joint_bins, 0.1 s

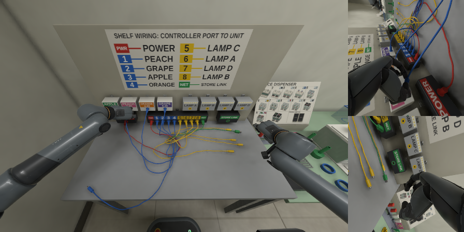R joints -31 66 4 128 6 -47 27, 476 -470 140, 26 -53 -81, 96 21 17, 16, tips 17 24 108, 26 69 109, 6 43 74, -13 40 66. L joints 15 62 -23 118 55 -40 -60, 626 247 162, 77 16 -62, -13 99 9, 1, tips 17 -33 108, 25 -56 110, 6 -46 62, -14 -43 56. Torso joints 704. Base. Camera 132 -2 622, 71 -2 -70, -3 -100 0

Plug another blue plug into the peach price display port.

128 128 128 128 128 128 128 41 128 128 128 128 128 128 128 128 128 128 128 128 133 130 127 124 144 128 117 0 128 128 128 128 128 128 128 128 128 128 128 128 128 128 128 128
